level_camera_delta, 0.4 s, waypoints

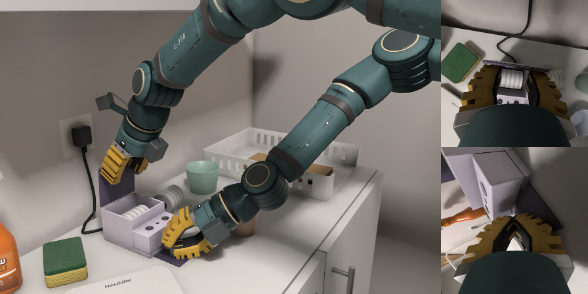R -87 397 636, -84 54 -9, 54 84 6, 0. L -182 285 714, -41 87 27, 55 0 84, 39. Camera 422, 0 32 95, 100 0 0

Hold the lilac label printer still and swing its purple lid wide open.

R501505499500499498501 L482501512506500508499
